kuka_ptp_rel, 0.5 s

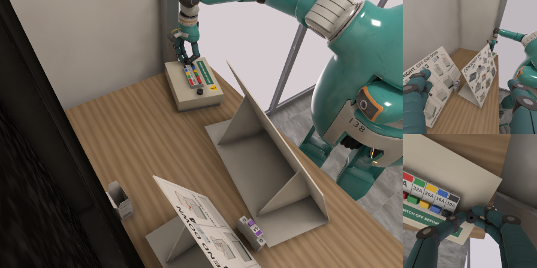R joints -45 55 59 109 78 -97 78, 96 -637 78, 1 0 -100, -17 -99 0, 10, tips 0 -14 144, 12 12 145, -12 13 146. L joints 69 49 -4 93 -60 92 -123, 452 117 413, -9 -91 -40, -100 10 0, 126, tips 0 75 145, 12 -74 147, -12 -74 147. Torso joints 469. Base. Camera 817 -150 739, -55 -30 -78, -55 83 7

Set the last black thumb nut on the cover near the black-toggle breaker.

R: PTP_REL {A1 2.18, A2 -0.90, A3 0.57, A4 -0.41, A5 -1.01, A6 -1.96, A7 61.19}
R: GRIP(0.0)
L: PTP_REL {A1 0.22, A2 0.10, A3 0.08, A4 0.10, A5 0.06, A6 0.00, A7 0.15}
